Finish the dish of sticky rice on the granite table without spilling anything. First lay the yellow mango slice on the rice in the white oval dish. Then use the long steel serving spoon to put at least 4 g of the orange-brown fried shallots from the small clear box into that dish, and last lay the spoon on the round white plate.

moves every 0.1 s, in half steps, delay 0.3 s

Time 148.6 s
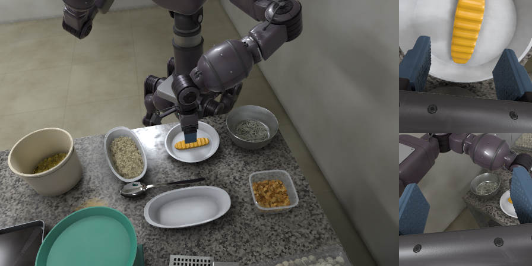C548 R444580479584507447446516417094e368648534 L487684411500600500479500598065e558604447

hold
L500500500
hold
hold
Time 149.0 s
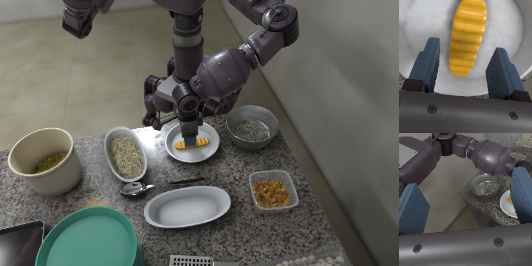C548 R444580479584507447446516417094e368648534 L486690411500600500480500598054e556608447

L502504499
L504508501
L504510501500498500500
L504510501
L504510501
L504510501
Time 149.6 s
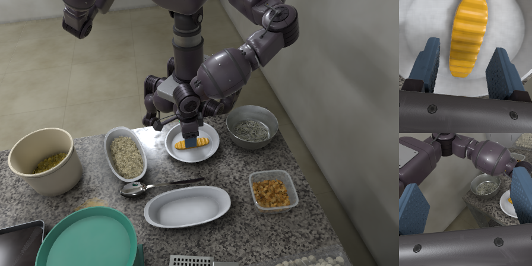C548 R444580479584507447446516417094e368648534 L487691411500600500480500598054e556608447

L504510501
L504510501
L505510502500498500500
L504510501
